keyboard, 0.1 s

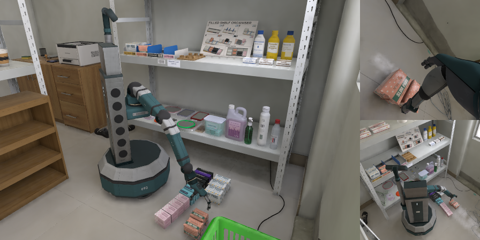R 111 1085 1171, -10 98 -14, 81 0 -59, 96, tips 15 -19 119, 22 113 120, 4 113 122. Base. Camera 1253, 0 40 92, 100 1 0

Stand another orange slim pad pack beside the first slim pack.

> f10 x1
